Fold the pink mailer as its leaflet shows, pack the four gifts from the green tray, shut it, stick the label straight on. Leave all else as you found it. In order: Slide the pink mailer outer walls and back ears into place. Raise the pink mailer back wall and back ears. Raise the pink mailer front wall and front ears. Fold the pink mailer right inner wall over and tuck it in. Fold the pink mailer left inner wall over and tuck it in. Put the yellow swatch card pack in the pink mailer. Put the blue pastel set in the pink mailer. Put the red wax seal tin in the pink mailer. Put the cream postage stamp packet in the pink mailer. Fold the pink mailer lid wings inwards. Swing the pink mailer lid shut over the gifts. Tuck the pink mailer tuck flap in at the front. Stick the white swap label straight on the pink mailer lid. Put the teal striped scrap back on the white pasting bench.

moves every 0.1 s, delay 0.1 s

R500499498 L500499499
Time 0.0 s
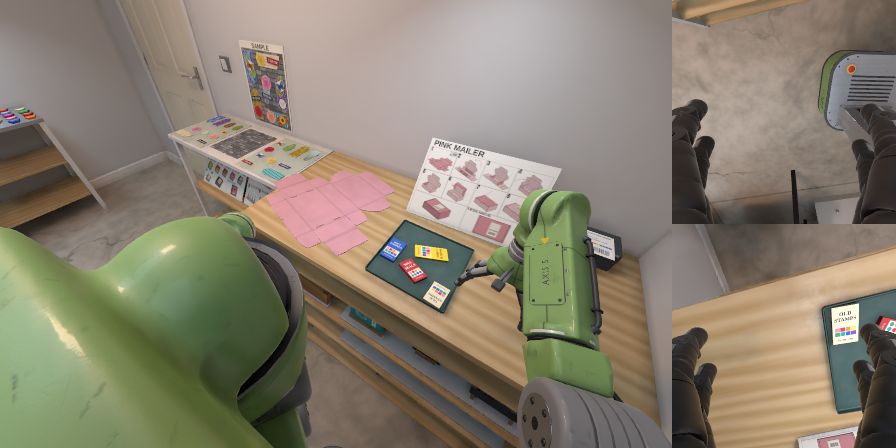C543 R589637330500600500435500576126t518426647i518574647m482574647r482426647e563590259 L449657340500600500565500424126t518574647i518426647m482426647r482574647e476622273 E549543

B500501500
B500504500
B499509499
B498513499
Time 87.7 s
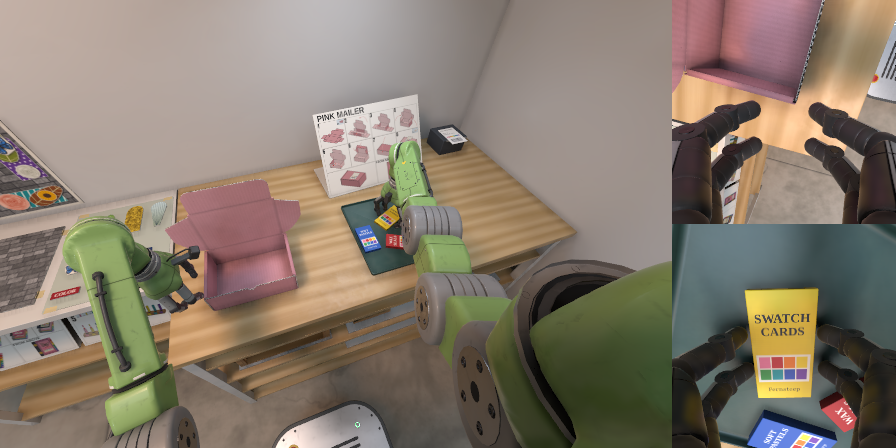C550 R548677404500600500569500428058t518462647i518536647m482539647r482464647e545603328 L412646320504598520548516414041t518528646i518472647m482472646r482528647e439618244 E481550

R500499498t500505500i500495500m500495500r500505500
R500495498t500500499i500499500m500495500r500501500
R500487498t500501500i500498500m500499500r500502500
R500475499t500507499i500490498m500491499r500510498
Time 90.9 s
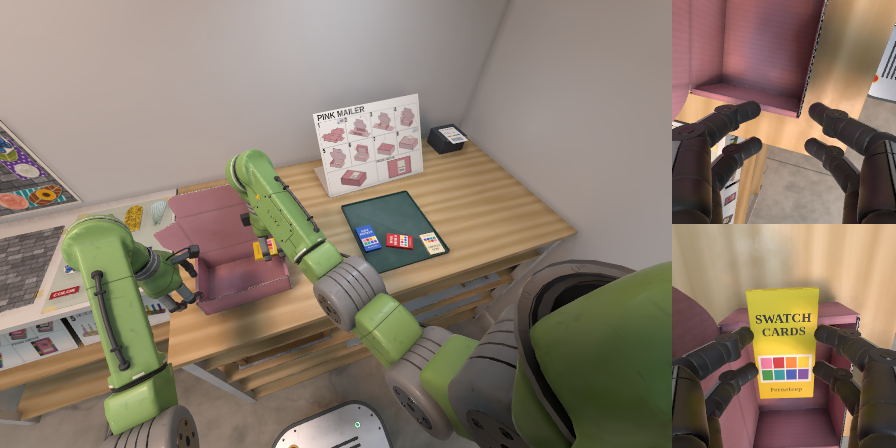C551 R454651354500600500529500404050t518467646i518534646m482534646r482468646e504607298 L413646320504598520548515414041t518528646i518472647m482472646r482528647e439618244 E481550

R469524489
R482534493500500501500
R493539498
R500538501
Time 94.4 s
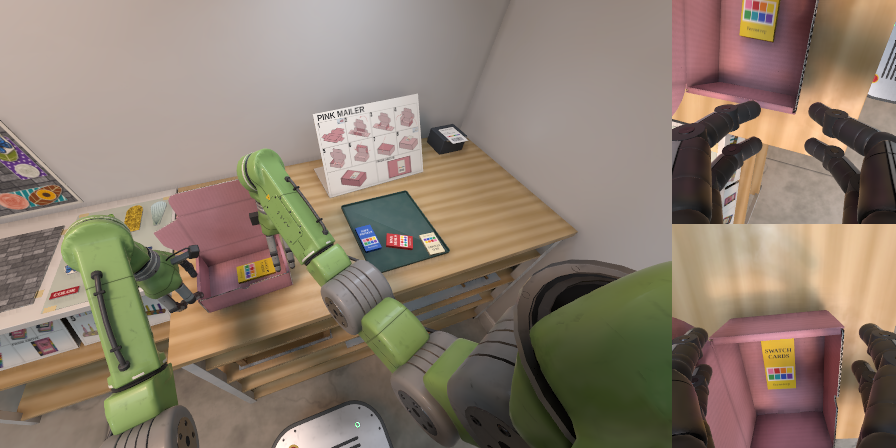C551 R464651356499600500529500404126t518426647i518573647m482572646r482422645e509609297 L413646320505598520548515414041t518528646i518472647m482472646r482528647e439618244 E481550

R550501514r500505501
R551501515r500505501
R549501520
R544501525500499499500
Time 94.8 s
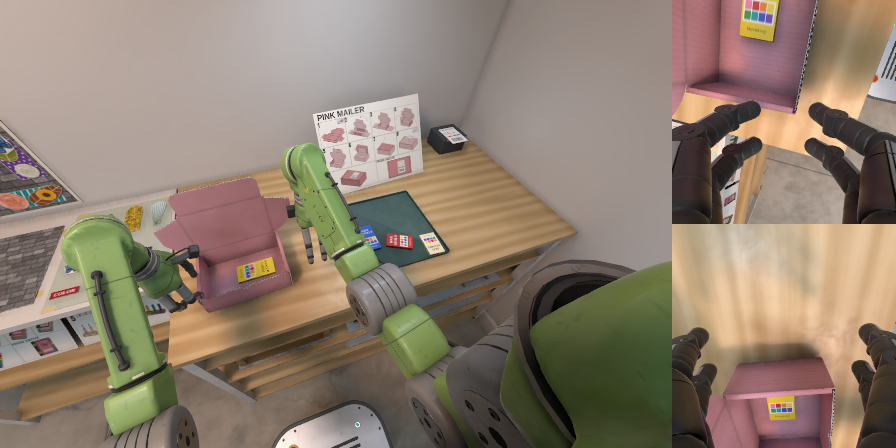C550 R485652363499600500529500404126t518427647i518573647m482572646r482427646e519611297 L413646320505598520548515414041t518528646i518472647m482472646r482528647e439618244 E481550

R539502526
R536502523
R536501519
R539502515
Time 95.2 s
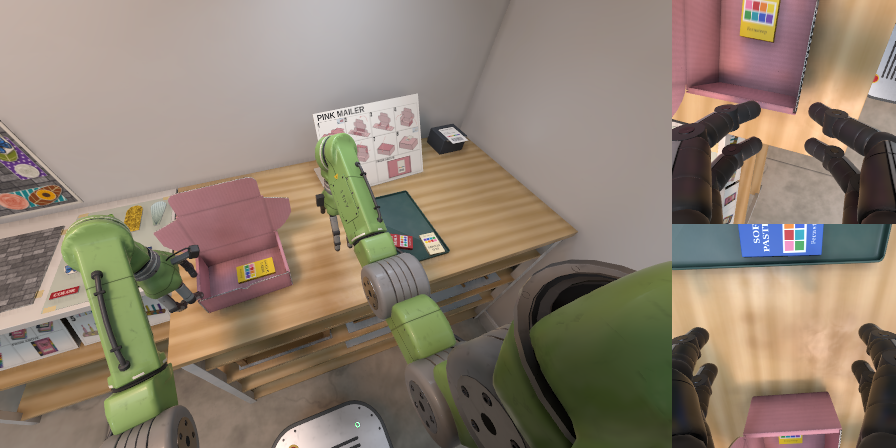C551 R501653373500600499530499405126t518427647i518573647m482572646r482427646e525609302 L413646320504598520548515414041t518528646i518472647m482472646r482528647e439618244 E481550

R540503513
R539505512
R536510511
R531516509
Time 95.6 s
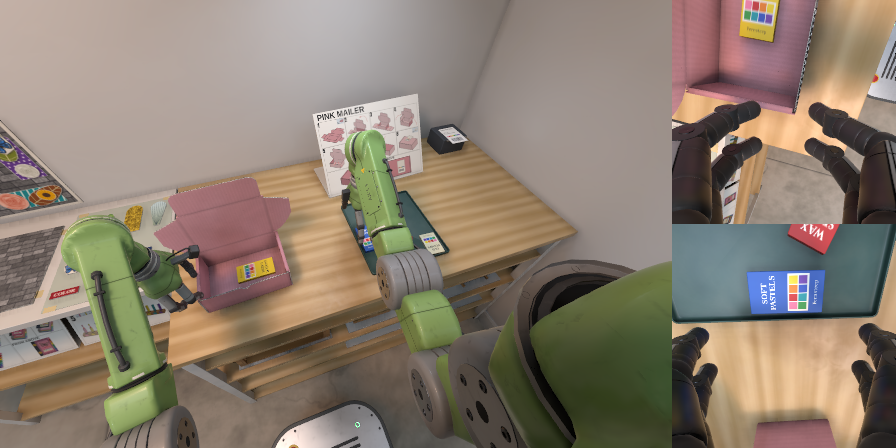C551 R516654379500600500530500405126t518427647i518573647m482572646r482427646e532609306 L412646320504598520548516414041t518528646i518472647m482472646r482528647e439618244 E481550

R521522506
R512524502
R505516500e502505499
hold
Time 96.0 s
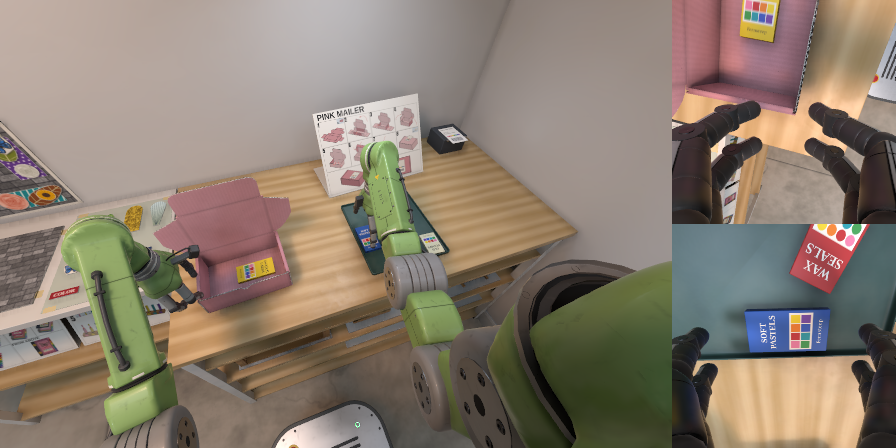C551 R526664382500600499530499405126t518427647i518573647m482572646r482427646e536613306 L412646320504598520548515414041t518528646i518472647m482472646r482528647e439618244 E481550

hold
hold
hold
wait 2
R499499498
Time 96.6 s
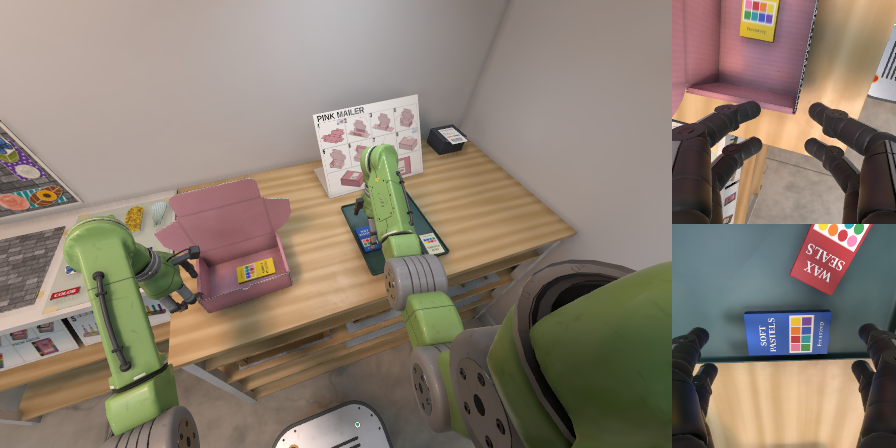C551 R526665382500600500530500405126t518427647i518573647m482572646r482427646e536614306 L412646320504598520548515414041t518528646i518472647m482472646r482528647e439618244 E481550

hold
hold
hold
R499513497t500505500i500495500m500494500r500505500
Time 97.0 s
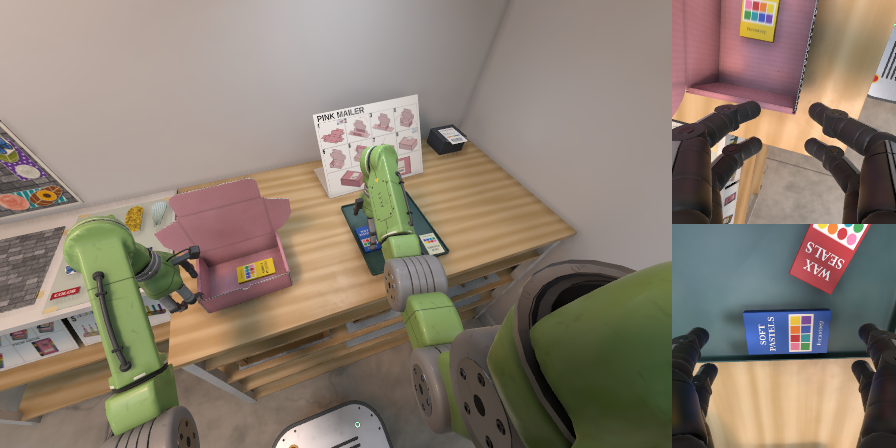C551 R526665382500600500530500405126t518427647i518573647m482572646r482427646e536614306 L412646320504598520548516414041t518528646i518472647m482472646r482528647e439618244 E481550

R498525495
R498525495t500504500i500496500m500494500r500505500
R499517497t500503500i500496500m500495500r500505500
R500511498t500503500i500496500m500495500r500505500
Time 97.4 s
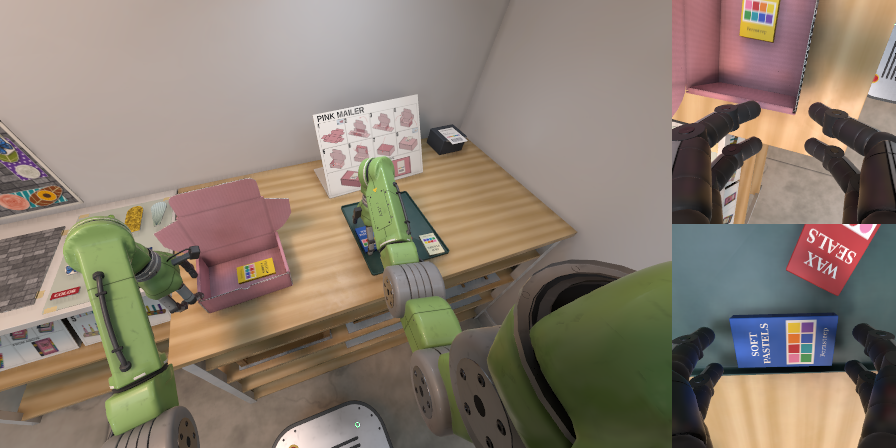C551 R525674381500600500530500405118t518433647i518567647m482565646r482433647e536618305 L412646320504598520548515414041t518528646i518472647m482472646r482528647e439618244 E481550

R500507499i500496500m500495500r500505500
R500504499t500503500i500496500m500495500r500504500
R500504499t500503500i500496500m500495500r500504500
Rt500504500i500496500m500494500r500505500
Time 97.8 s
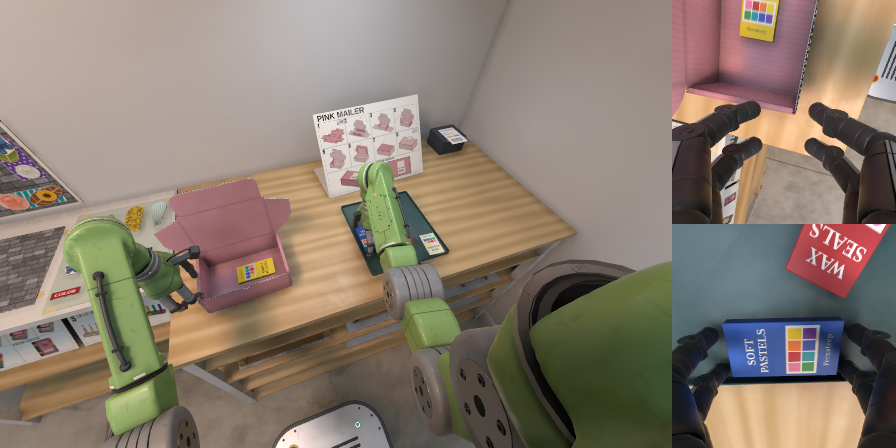C551 R525678380500600500530500405109t518437647i518562647m482559646r482439647e536620304 L412646320504598520548516414041t518528646i518472647m482472646r482528647e439618244 E481550

Rt500504500i500496500m500494500r500505500
Rt500504500i500495500m500494500r500505500
Ri500495500m500499500r500501500
Rt500503499i500495500
Rt500500499i500494500
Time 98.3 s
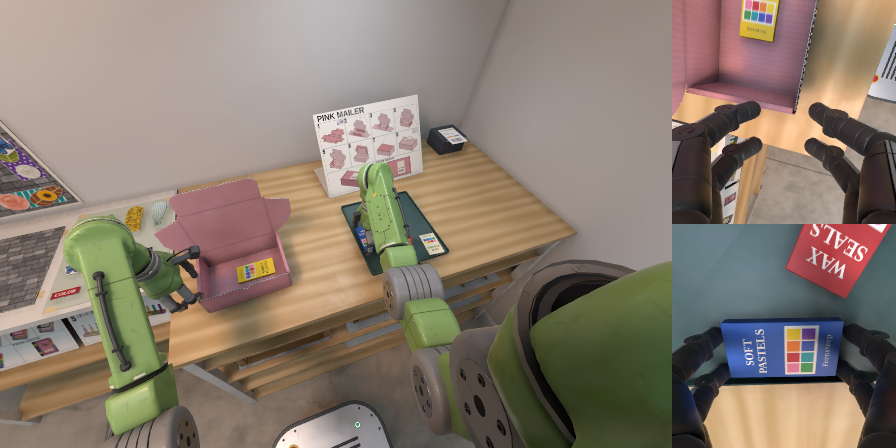C550 R525678381500600500530500405102t518441647i518559646m482555646r482442646e536620304 L412646320504598520548516414041t518528646i518472647m482472646r482528647e439618244 E481550

R501497499t500498500i500494500
R501491499i500494500
R500480499t500504501i500495501m500494501r500506501
R500474499t500511501i500487501m500485501r500515501
R500481499t500517501i500479501m500478500r500524501
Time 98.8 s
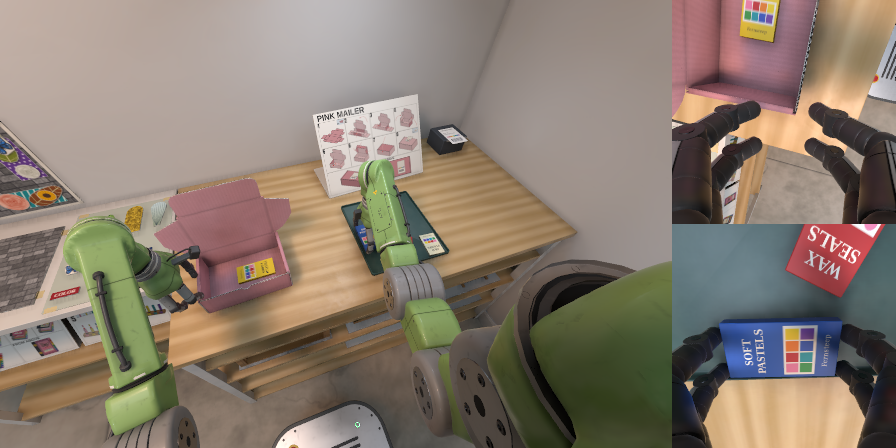C551 R525674380500600500530500405098t518441647i518554646m482555646r482441646e536618304 L412646320504598520548515414041t518528646i518472647m482472646r482528647e439618244 E481550

R500492498t500517501i500476500m500476500r500525501
Rt500516500
Rr500524500
R500497500500501500500
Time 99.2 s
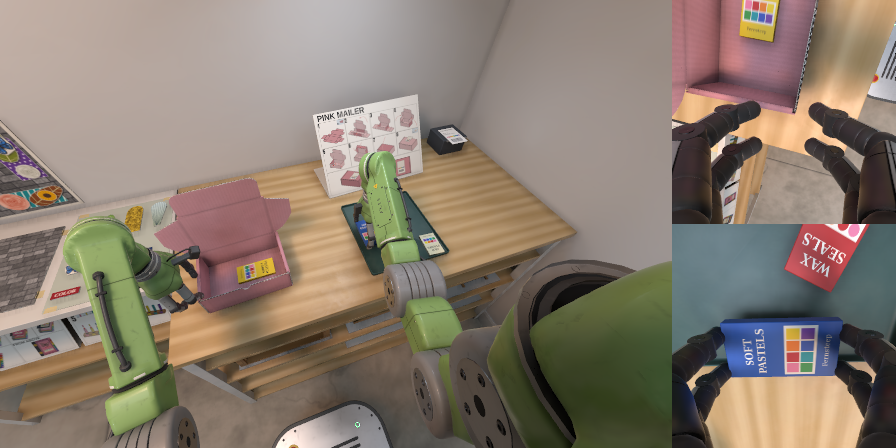C551 R525669380500600500530500405094t518443647i518554647m482554647r482443647e536617304 L412646320504598520548516414041t518528646i518472647m482472646r482528647e439618244 E481550

R498486499500502500500
R495475499500504500500
R488470497500508500500
R480471496500513500500
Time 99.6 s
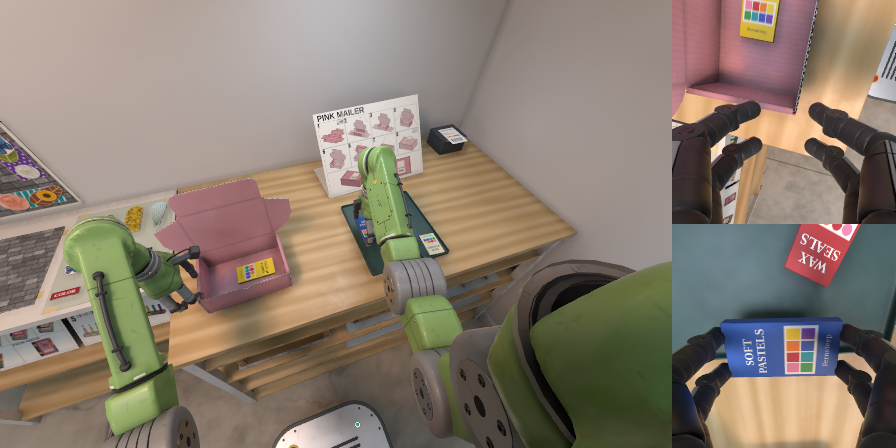C551 R524664380500600500527500404094t518444647i518554647m482554647r482443647e535614305 L412646320504598520548515414041t518528646i518472647m482472646r482528647e439618244 E481550

R470478495500517500500
R463486495500519500500
R459492494499522500500
R458496491499524500500
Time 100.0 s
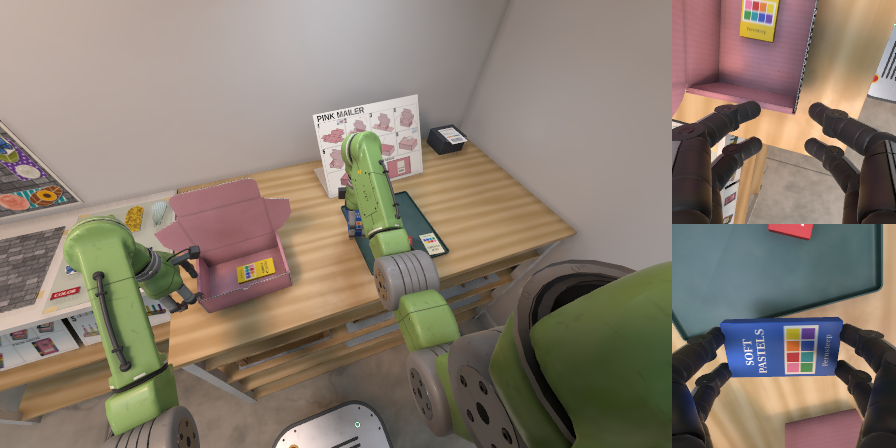C551 R512654379500600500503500400094t518444647i518554647m482554647r482443647e530611306 L412646320504598520548516414041t518528646i518472647m482472646r482528647e439618244 E481550

R457497489500526500500
R457497487500528500500
R457497484500529501500
R457497482501530501500
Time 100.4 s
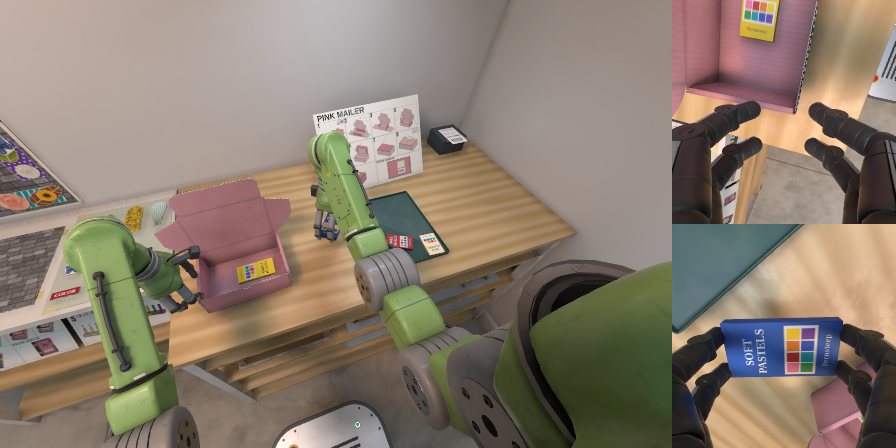C551 R494653375501600499465500406094t518444647i518554647m482554647r482443647e521612306 L413646320504598520548515414041t518528646i518472647m482472646r482528647e439618244 E481550

R457498480500530500500e480502495
R456497478500529501500e479498494
R456498478500528501500e479498493
R455498477500527500500
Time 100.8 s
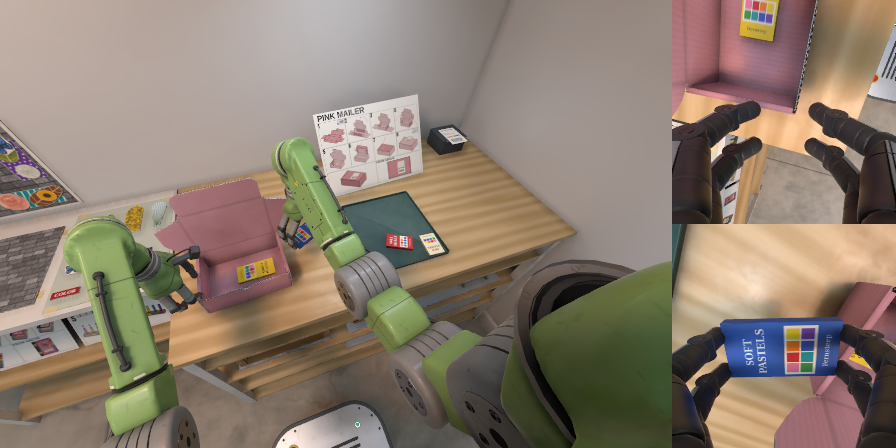C551 R475653367500600500428500431094t518444647i518554647m482554647r482443647e513612304 L413646320504598520548515414041t518528646i518472647m482472646r482528647e439618244 E481550

R454498477500523500500
R453497478500519501500
R452499477500512501500
R453501478500505501500
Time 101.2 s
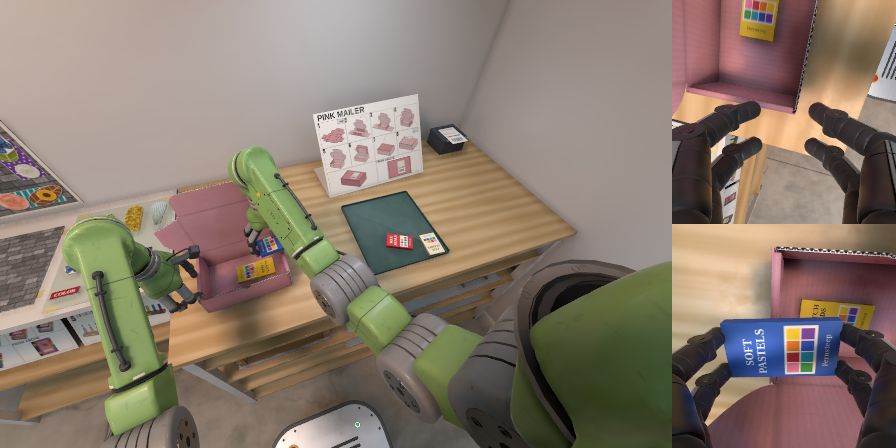C551 R457652359501600500410501457094t518444647i518554647m482554647r482443647e502612302 L413646320504598520548515414041t518528646i518472647m482472646r482528647e439618244 E481550

R459511480
R467521484
R481532491
R494537498
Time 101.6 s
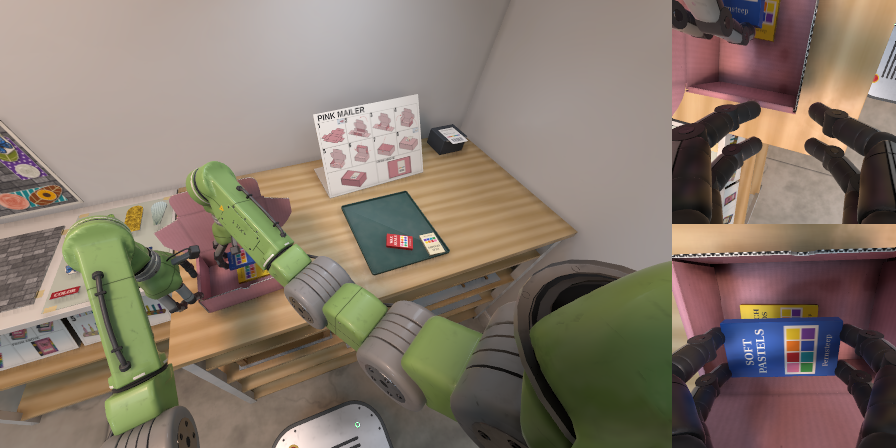C550 R436657349501600499407501464094t518444647i518554647m482554647r482443647e492611300 L413646320504598520548516414041t518528646i518472647m482472646r482528647e440618244 E481550

R502537501
R503532501
R503519500
R502506500
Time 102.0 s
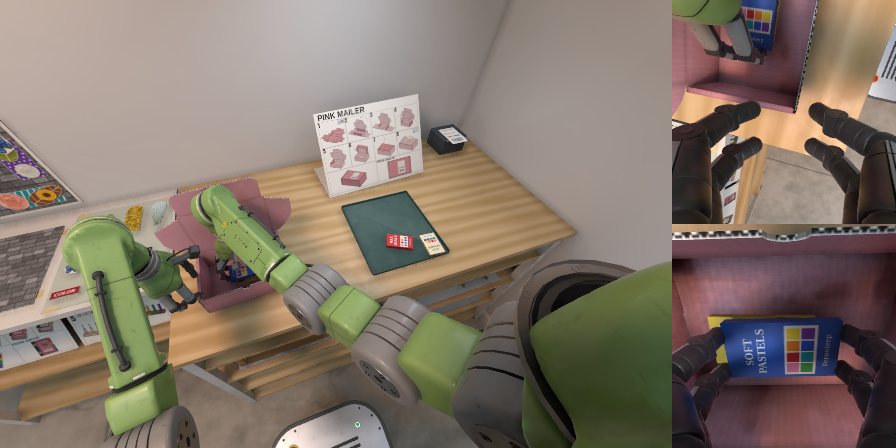C551 R434672349501600499407500464094t518444647i518554647m482554647r482443647e492615299 L413646320504598520548515414041t518528646i518472647m482472646r482528647e439618244 E481550

hold
hold
hold
hold
R502499500
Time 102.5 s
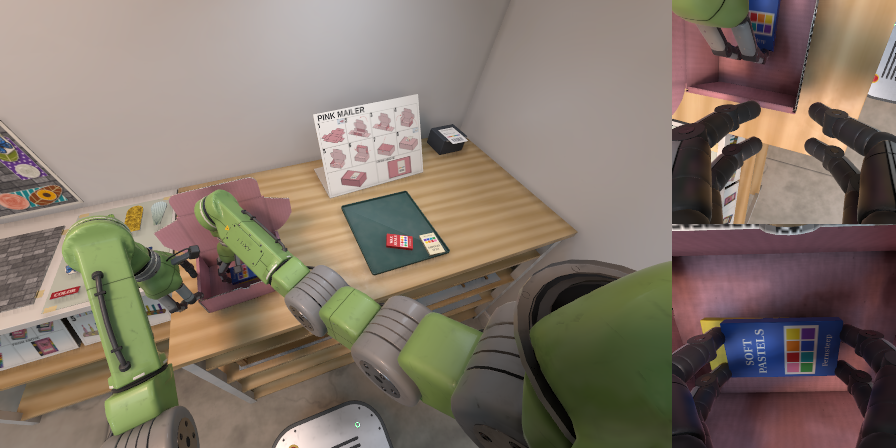C551 R434674349500600500407500464094t518444647i518554647m482554647r482443647e492616299 L413646320504598520548515414041t518528646i518472647m482472646r482528647e439618244 E481550

R503499500
hold
hold
hold
R501501499t500508501i500488501m500488501r500512501
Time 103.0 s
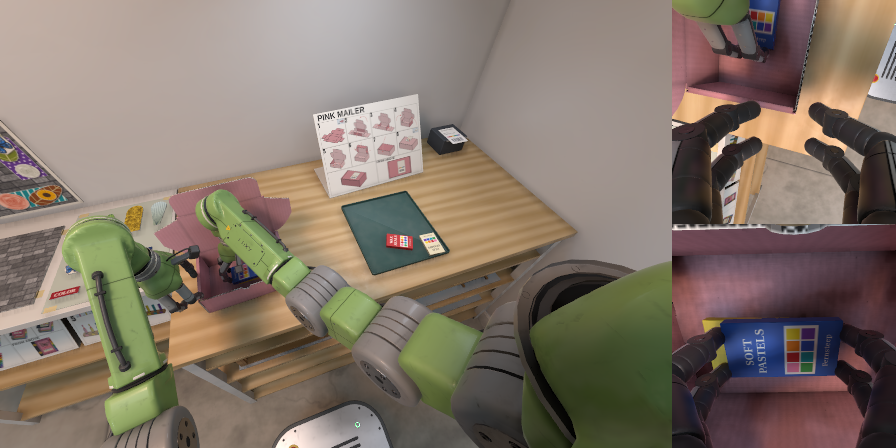C551 R435674349500600500407500464094t518444647i518554647m482554647r482443647e493617299 L413646320504598520548515414041t518528646i518472647m482472646r482528647e439618244 E481550

R501503499t500499500i500500501m500500501r500500501
Ri500501500m500501500r500499500
Rt500498500i500501500m500501500r500499500
Rt500498500i500501500m500501500r500498500
Rt500498500i500502500m500502500r500498500
R502498499t500493500i500509500m500509500r500492500
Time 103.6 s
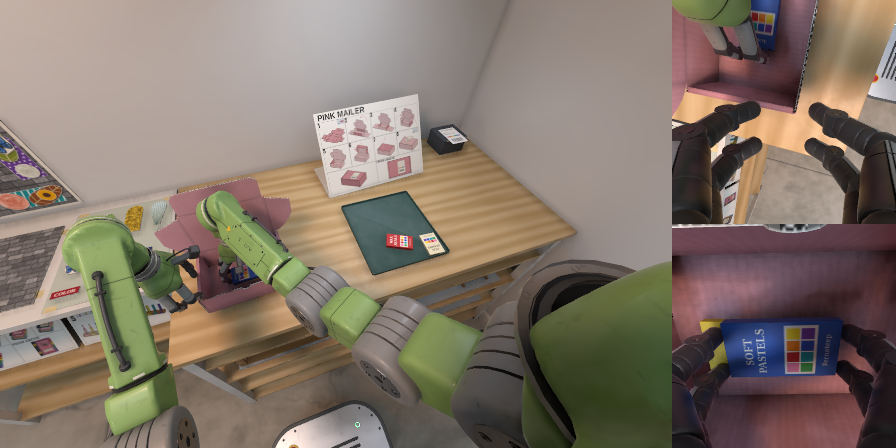C551 R434675349500600500407500464100t518441647i518556647m482556647r482441647e493617299 L413646320504598520548515414041t518528646i518472647m482472646r482528647e439618244 E481550

R502495499t500493500i500510500m500510500
R502482499r500496500
R504468498r500499500
R509461498
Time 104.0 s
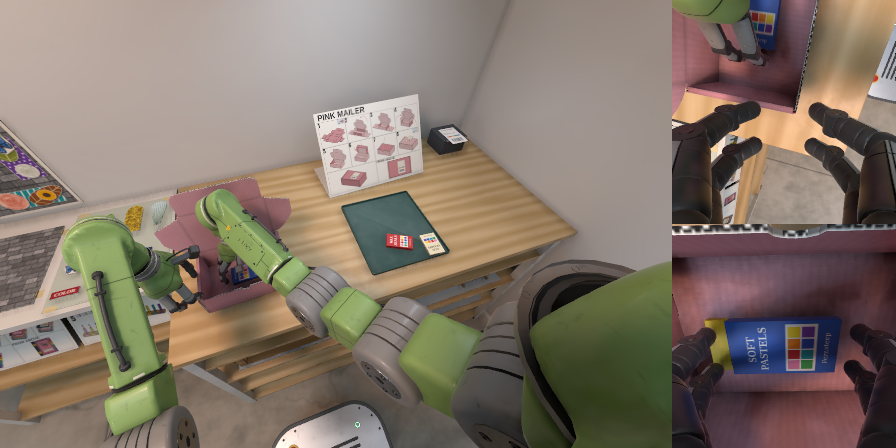C551 R435672349500600500407500464116t518433647i518566647m482566647r482433647e493616299 L413646320504598520548515414041t518528646i518472647m482472646r482528647e439618244 E481550

R513462499
R509476500
R504492500
hold
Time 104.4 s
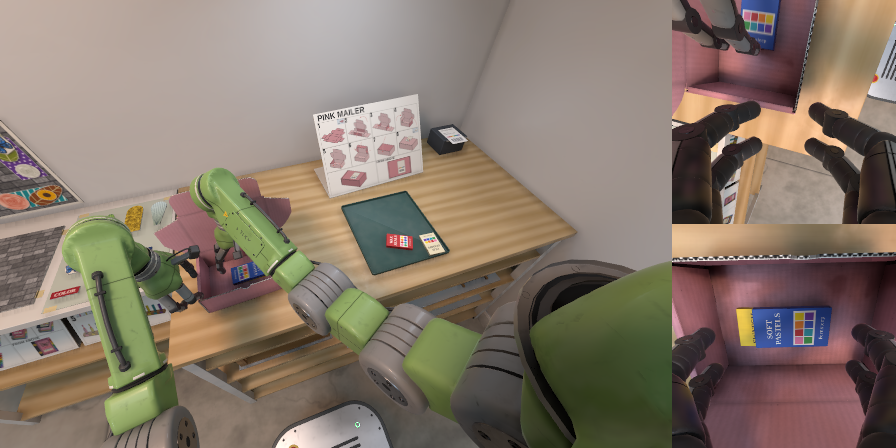C550 R438658349499600500407499464118t518433647i518567647m482567647r482433647e494614299 L413646320504598520548515414041t518528646i518472647m482472646r482528647e439618244 E481550

hold
R517488503t500505500i500498500m500498500r500503500
R534478507t500510500i500492500m500492500r500508500
R545483510500499500500t500512500i500489500m500489500r500512500
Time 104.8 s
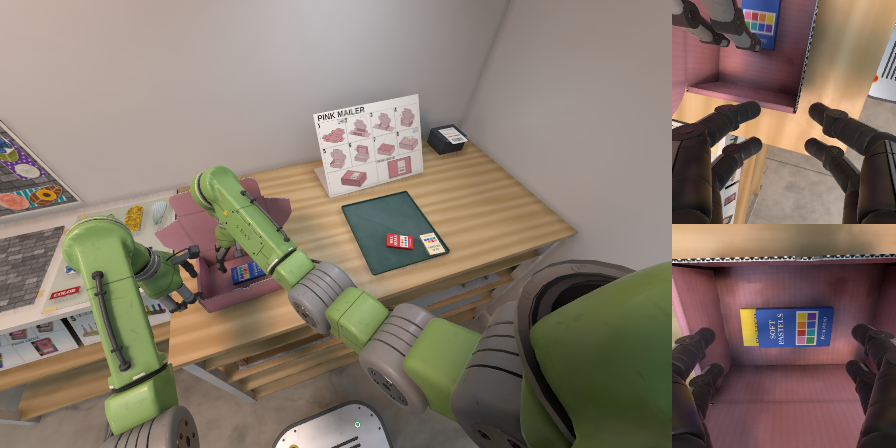C551 R441656350500600500407500464116t518434647i518566647m482566647r482434647e496614299 L413646320505598520548515414041t518528646i518472647m482472646r482528647e440618244 E481550

R549494513500497499500t500509500i500489500m500489500r500511500
R551499516500493499500t500505500i500496500m500496500r500505500
R550500518499489499500t500504500i500496500m500496500r500504500
R549501519499486499500t500494500r500503500
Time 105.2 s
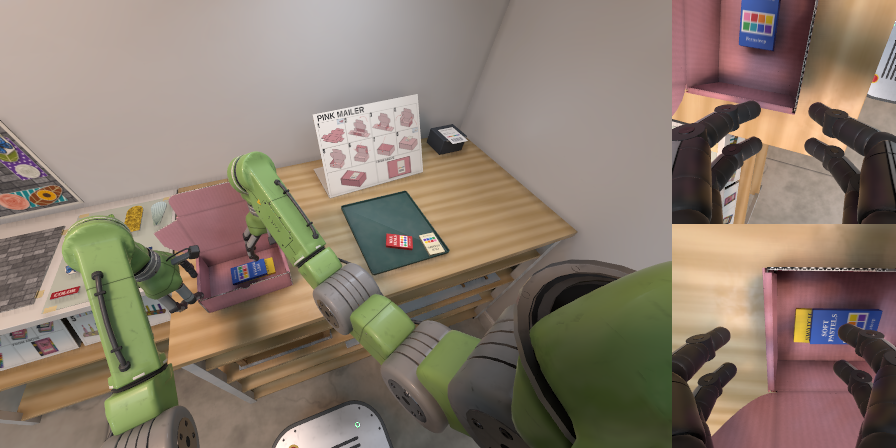C550 R460652356500600501409500459092t518447647i518555647m482554647r482446647e506615299 L412646320504598520548515414041t518528646i518472647m482472646r482528647e439618244 E481550

R549501519500484499500t500500501i500489500m500489500r500512500
R549501519500482499500t500501500i500498500m500498500r500501500
R548501519500481500500t500506500i500496500m500496500r500504500
R548501518500480500500t500502500i500503500m500503500r500496500
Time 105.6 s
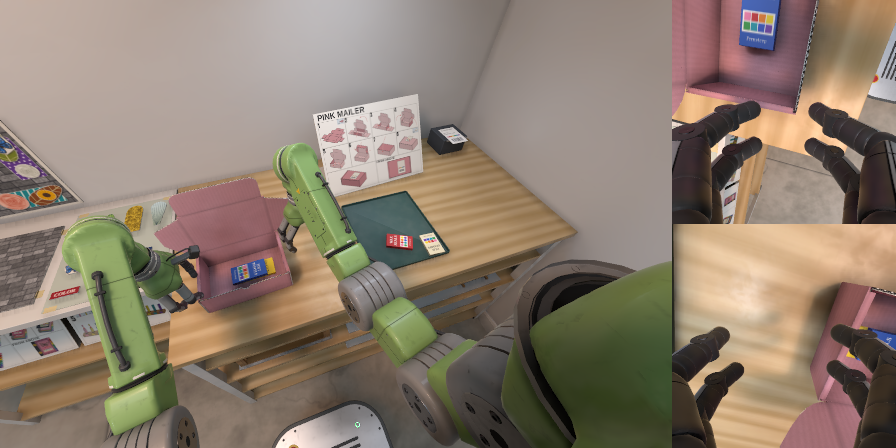C551 R481652364500600500421500439085t518447647i518548647m482548647r482453647e517614300 L413646320505598520548515414041t518528646i518472647m482472646r482528647e439618244 E481550

R548501516500480499500t500501500r500497500
R548501513501480499500
R548501511501480499500
R548501509500481499500
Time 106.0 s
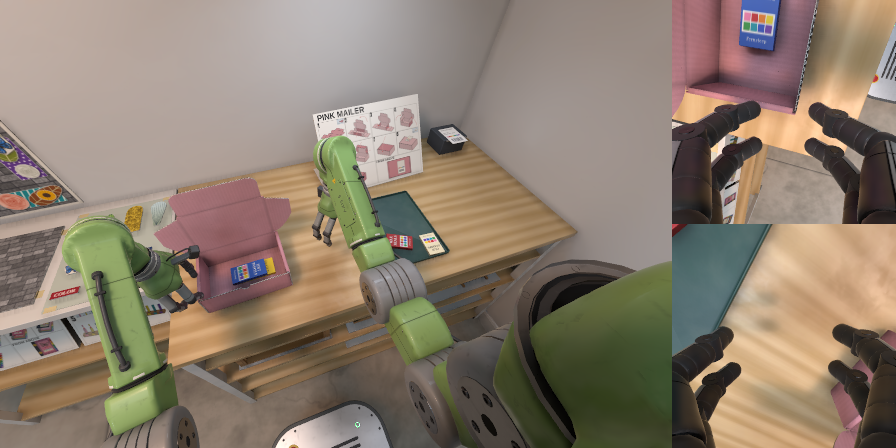C551 R501653371500600500443500418085t518449647i518550647m482550647r482450647e526613302 L412646320504598520548515414041t518528646i518472647m482472646r482528647e439618244 E481550

R547501507500482500500
R548502506500483500500
R547502506500485499500
R546504505500487499500
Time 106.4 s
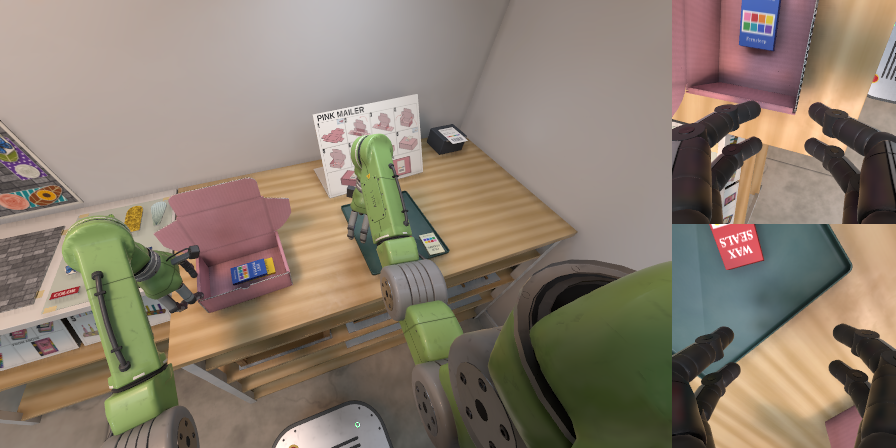C551 R519654375499600500465500406085t518449647i518550647m482550647r482450647e534612302 L412646320504598520548515414041t518528646i518472647m482472646r482528647e439618244 E481550

R544505504501489500500
R543508504501492499500
R540512504500496499500
R532519503
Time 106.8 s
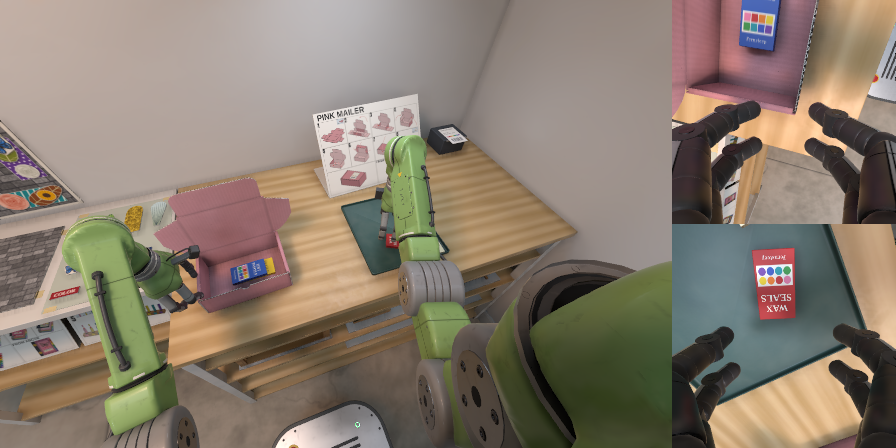C551 R541657377500600500484500401085t518449647i518550647m482550647r482450647e542612302 L412646320504598520548516414041t518528646i518472647m482472646r482528647e439618244 E481550

R522523501
R511516500
Re500487496
Re499484496
